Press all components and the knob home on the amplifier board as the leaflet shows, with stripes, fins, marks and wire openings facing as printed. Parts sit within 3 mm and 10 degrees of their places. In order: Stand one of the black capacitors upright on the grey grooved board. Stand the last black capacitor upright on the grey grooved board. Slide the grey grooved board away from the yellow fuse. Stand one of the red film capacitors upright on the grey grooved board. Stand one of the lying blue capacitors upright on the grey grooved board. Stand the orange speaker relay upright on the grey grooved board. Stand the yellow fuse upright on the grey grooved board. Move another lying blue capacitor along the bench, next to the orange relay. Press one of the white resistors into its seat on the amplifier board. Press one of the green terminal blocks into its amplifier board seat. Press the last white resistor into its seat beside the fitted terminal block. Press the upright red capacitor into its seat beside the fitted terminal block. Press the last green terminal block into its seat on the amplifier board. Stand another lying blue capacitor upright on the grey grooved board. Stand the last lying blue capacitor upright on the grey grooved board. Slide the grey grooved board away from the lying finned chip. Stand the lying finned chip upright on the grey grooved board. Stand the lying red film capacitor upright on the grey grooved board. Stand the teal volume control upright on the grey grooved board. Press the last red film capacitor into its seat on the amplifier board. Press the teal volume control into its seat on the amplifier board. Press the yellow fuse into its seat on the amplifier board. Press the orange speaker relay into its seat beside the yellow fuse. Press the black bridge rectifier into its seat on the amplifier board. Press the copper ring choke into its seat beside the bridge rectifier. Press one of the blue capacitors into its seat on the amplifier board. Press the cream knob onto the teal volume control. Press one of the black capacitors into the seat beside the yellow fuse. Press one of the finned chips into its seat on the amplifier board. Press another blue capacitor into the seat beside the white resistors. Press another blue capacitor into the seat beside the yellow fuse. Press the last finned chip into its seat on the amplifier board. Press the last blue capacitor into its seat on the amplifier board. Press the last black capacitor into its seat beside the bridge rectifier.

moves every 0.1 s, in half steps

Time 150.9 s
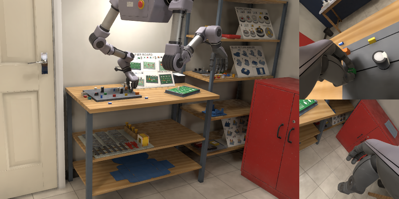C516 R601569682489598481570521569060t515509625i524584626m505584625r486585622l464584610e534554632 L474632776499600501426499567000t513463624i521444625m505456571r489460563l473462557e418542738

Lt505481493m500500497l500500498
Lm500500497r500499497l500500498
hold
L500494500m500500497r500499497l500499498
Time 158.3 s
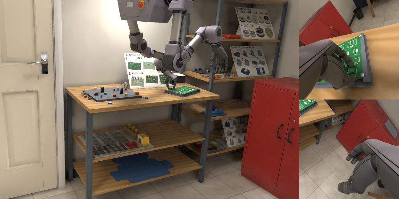C516 R601569682489598481570521569060t515509625i524584626m505584625r486585622l464584610e534554632 L549630804502600499405503530007t513469623i522437625m505456565r488459558l473461553e485547755

L498500501t502491498i499510497m500500505r500501504l500501504
L499494498t501502501i500499500m500500503r500500503l500500502
L500484500
L500470500t500506502i500494502
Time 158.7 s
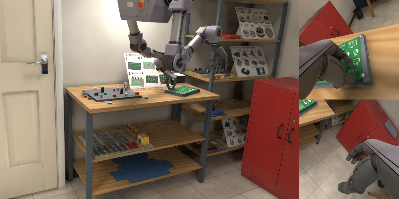C516 R601569682489598481570521569060t515509625i524584626m505584625r486585622l464584610e534554632 L549629803502600499405502530006t515469624i522439625m505457573r489460566l473463559e484548754

L501460502t500502501i500498501
L500456500
L496454500
L480456502500502500500
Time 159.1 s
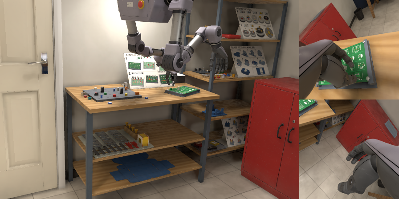C516 R601569682489598481570521569060t515509625i524584626m505584625r486585622l464584610e534554632 L549620803502600500405502530009t515471625i522436626m505457574r489460566l473463559e481550751

L472466503
L478484502
hold
hold
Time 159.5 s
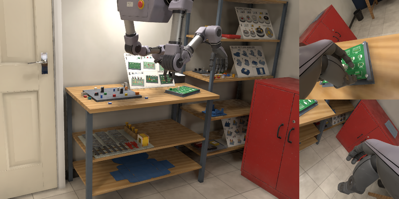C516 R601569682489598481570521569060t515509625i524584626m505584625r486585622l464584610e534554632 L545615804502600500405502531009t515471625i522436626m505457574r489460566l473463559e476551750

hold
hold
L496496500
L485496502
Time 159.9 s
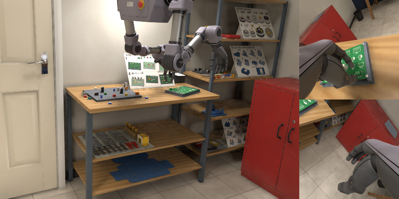C516 R601569682489598481570521569060t515509625i524584626m505584625r486585622l464584610e534554632 L544615804503600500405503531009t515471625i522436626m505457574r489460566l473463559e476551750

L449508505502502499500
L411526504503504501500
L375538502503506501500
L362540499503506501500
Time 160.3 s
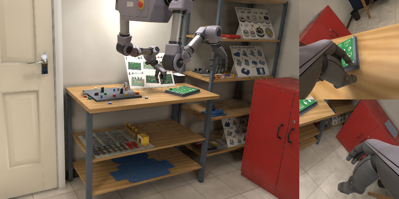C516 R601569682489598482570521569060t515509625i524584626m505584625r486585622l464584610e534554632 L525620804502600501406502534009t515471625i522436626m505457574r489460566l473463560e462552750

L348536495505508501500
L348526491505512501500
L345516483504516502500
L345506478502518503500
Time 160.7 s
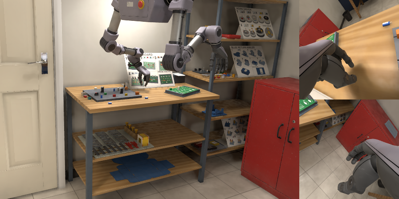C516 R601569682489598482570521569060t515509625i524584626m505584625r486585622l464584610e534554632 L497625802501600505409499541009t515471625i522436626m505457574r489460566l473463560e434547750

L349492469501520502500
L354482461498522501500
L369474457497524502500
L388472453494524501500
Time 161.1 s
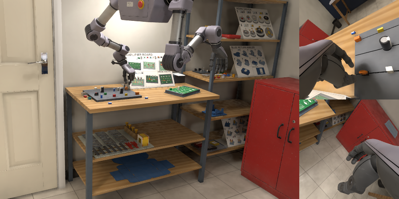C516 R601569682489598482570521569060t515509625i524584626m505584625r486585622l464584610e534554632 L464621792500600505418498557009t515471625i522437626m505457574r489460566l473463560e408530752

L412476454492520502500
L436488463492516502500
L466502478494510501500
L486510488
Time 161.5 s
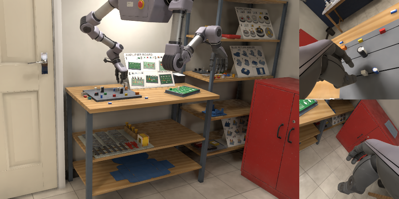C516 R601569682489598482570521569060t515509625i524584626m505584625r486585622l464584610e534554632 L453618785500600501424499565009t515471625i522437626m505457574r489460566l473463560e398518755

L498510497
hold
hold
L500500500
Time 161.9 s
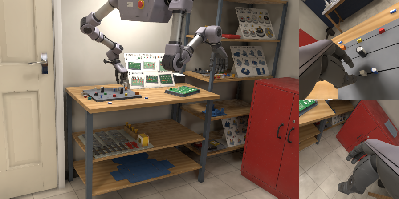C516 R601569682489598481570521569060t515509625i524584626m505584625r486585622l464584610e534554632 L453620785500600500424500565009t515471625i522437626m505457574r489460566l473463560e399520754

L499504498
L493520492
L488536488502500499500
L491540485
